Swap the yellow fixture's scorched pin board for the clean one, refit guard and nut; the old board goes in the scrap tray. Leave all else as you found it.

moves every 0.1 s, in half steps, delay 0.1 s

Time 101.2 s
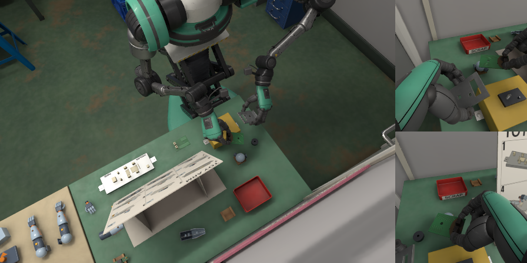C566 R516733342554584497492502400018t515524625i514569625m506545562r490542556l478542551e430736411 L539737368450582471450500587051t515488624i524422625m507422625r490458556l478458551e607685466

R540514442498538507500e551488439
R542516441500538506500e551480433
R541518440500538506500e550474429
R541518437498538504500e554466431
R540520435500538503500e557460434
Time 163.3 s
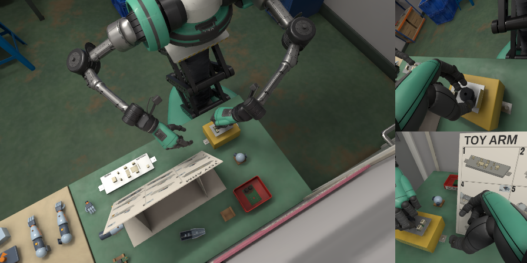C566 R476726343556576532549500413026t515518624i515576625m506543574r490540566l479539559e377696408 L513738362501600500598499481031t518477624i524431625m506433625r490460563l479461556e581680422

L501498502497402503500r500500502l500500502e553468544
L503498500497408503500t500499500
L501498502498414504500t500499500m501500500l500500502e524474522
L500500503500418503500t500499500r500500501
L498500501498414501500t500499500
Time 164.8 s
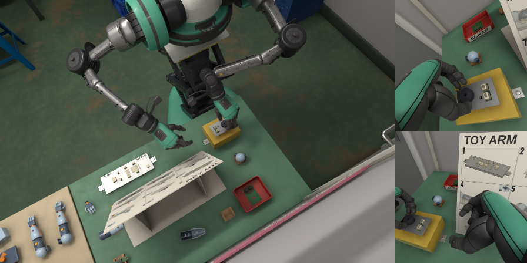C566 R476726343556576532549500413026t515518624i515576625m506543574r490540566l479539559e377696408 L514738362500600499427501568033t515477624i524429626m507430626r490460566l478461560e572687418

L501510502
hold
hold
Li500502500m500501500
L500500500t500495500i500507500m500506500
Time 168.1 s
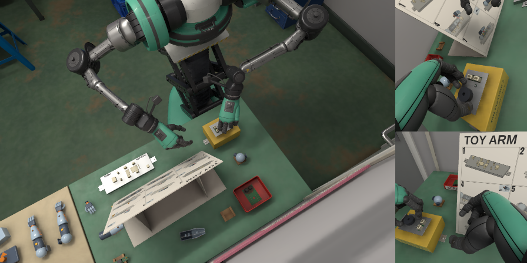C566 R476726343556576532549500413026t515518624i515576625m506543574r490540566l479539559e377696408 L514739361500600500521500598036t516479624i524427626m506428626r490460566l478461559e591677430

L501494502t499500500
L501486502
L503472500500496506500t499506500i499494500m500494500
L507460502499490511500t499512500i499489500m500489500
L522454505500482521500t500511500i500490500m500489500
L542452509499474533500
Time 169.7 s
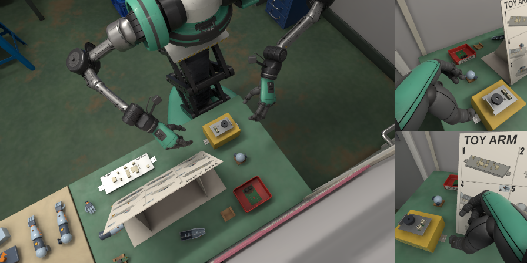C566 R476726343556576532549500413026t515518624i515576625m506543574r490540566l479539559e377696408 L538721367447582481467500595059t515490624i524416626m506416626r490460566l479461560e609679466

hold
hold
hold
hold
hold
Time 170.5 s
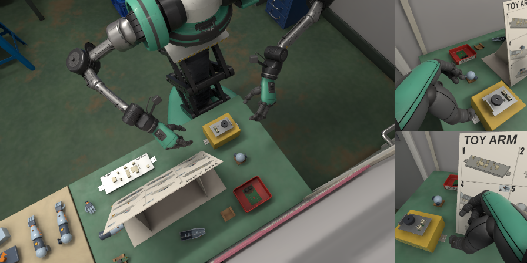C566 R476726343556576532549500413026t515518624i515576625m506543574r490540566l479539559e377696408 L538721367446582481467500594059t515490624i524416626m506416626r490460566l479461560e609679467

done
